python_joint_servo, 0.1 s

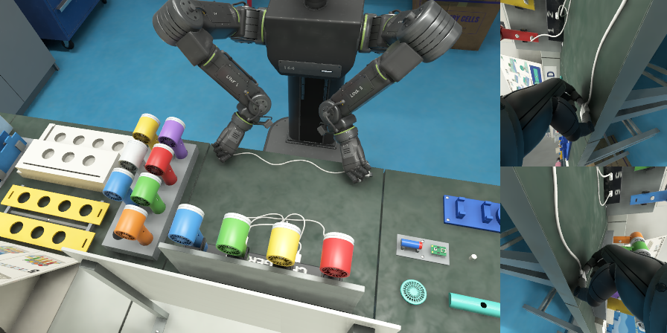R joints 132 19 -146 136 62 -81 100, 423 -221 801, -1 -65 -76, 100 -1 0, 2, tips 15 28 90, 15 50 91, 6 37 58, -8 33 52, -18 33 47. L joints 134 13 -147 135 65 -77 103, 425 202 801, 1 64 -77, -100 1 -1, 5, tips 14 -26 90, 15 -51 91, 5 -36 57, -8 -34 51, -18 -33 46. Torso joints 537. Base. Camera 1002 109 1701, -51 -21 -83, -24 97 -10
right.servo_j([2.306, 0.331, -2.555, 2.381, 1.085, -1.409, 1.739])
right.gripper.move(0.002)
right.move_thumb(0.015, 0.028, 0.090)
right.move_index(0.015, 0.050, 0.091)
right.move_middle(0.006, 0.037, 0.058)
right.move_ring(-0.008, 0.033, 0.052)
right.move_little(-0.018, 0.033, 0.047)
left.servo_j([2.335, 0.219, -2.560, 2.361, 1.132, -1.343, 1.790])
left.gripper.move(0.005)
left.move_thumb(0.014, -0.026, 0.090)
left.move_index(0.015, -0.051, 0.091)
left.move_middle(0.005, -0.036, 0.057)
left.move_ring(-0.008, -0.034, 0.051)
left.move_little(-0.018, -0.033, 0.046)
torso.move(0.537)
base.move(0.000, 0.000, 0.000)

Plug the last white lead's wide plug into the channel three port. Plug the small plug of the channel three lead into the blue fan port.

right.servo_j([2.354, 0.342, -2.553, 2.413, 1.080, -1.388, 1.706])
right.gripper.move(0.000)
right.move_thumb(0.019, 0.051, 0.074)
right.move_index(0.020, 0.027, 0.074)
right.move_middle(0.006, 0.037, 0.056)
right.move_ring(-0.008, 0.033, 0.050)
right.move_little(-0.017, 0.033, 0.045)
left.servo_j([2.379, 0.237, -2.552, 2.390, 1.124, -1.326, 1.752])
left.gripper.move(0.000)
left.move_thumb(0.017, -0.050, 0.075)
left.move_index(0.020, -0.028, 0.075)
left.move_middle(0.005, -0.036, 0.055)
left.move_ring(-0.008, -0.034, 0.050)
left.move_little(-0.017, -0.033, 0.045)
